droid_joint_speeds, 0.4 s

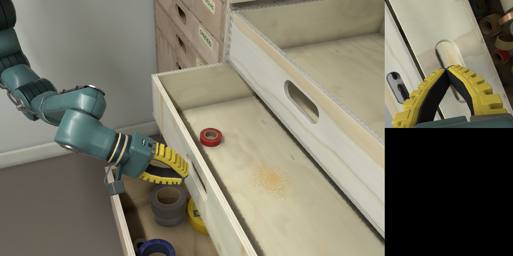R joints -25 6 63 53 41 -74 51, 508 344 487, 30 83 -47, -16 -44 -88, 0. Torso joints 482. Base. Camera 1034 163 1066, -73 27 -63, 34 94 1

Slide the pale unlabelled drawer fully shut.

[-0.16, 0.15, -0.10, -0.12, -0.10, 0.14, 0.07, 1.00, 0.000, 0.001, 0.000, -0.002]
